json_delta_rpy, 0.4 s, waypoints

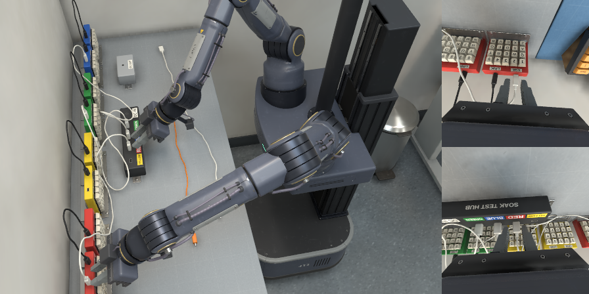R 576 46 80, 70 0 -72, -2 100 -2, 26. L 689 474 142, 70 0 -71, 2 100 1, 22. Base. Camera 493 912 1123, -12 -60 -79, -98 19 0

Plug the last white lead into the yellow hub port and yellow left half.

{"right": {"position": {"x": -47.3, "y": -87.3, "z": 17.5}, "rotation": {"roll": -11.6, "pitch": 14.4, "yaw": 16.4}, "grip": 0.21}, "left": {"position": {"x": -81.4, "y": -46.8, "z": 17.4}, "rotation": {"roll": 11.9, "pitch": 14.3, "yaw": -17.1}, "grip": 0.17}, "base": {"forward": 0.1, "left": 0.0, "turn_left": 0.0}}
